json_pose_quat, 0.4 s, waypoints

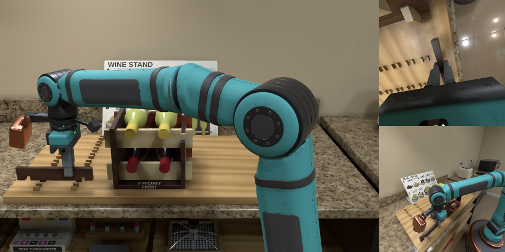R 506 481 971, 0 0 -100, -98 20 0, 11. Camera -464 342 1450, 92 -17 -36, -19 -98 0
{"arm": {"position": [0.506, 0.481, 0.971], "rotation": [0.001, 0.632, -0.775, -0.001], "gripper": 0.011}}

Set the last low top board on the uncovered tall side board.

{"arm": {"position": [0.451, 0.392, 1.108], "rotation": [0.000, 0.484, -0.875, -0.002], "gripper": 0.000}}
